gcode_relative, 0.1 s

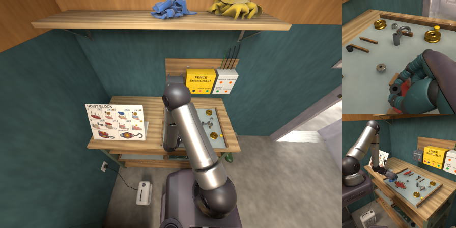R 462 91 100, 66 13 -74, 21 -98 1, 5, tips 15 33 124, 16 61 125, 7 45 63, -10 43 56, -22 42 51. Base. Camera 18 157 864, 63 2 -78, 3 -100 0

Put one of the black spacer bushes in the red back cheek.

G91 G1 X0.3 Y0.1 Z-1.6 A0.0 B0.0 C0.0 S0.2
